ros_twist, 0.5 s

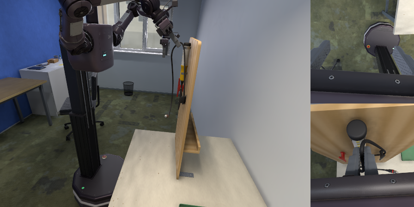R 592 -164 690, 66 8 -75, 15 -99 2, 6. L 463 326 562, 0 0 -100, 0 -100 0, 110. Base. Camera 652 -982 760, -16 89 -43, 98 21 6

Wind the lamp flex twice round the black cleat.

right_twist: {linear: {x: -0.032, y: 0.197, z: -0.140}, angular: {x: -0.13, y: -0.02, z: 0.21}}
right_gripper: {position: 0.005}
left_twist: {linear: {x: 0.001, y: 0.001, z: -0.001}, angular: {x: 0.00, y: 0.00, z: 0.00}}
left_gripper: {position: 0.110}
cmd_vel: {linear: {x: 0.000, y: 0.000}, angular: {z: 0.000}}
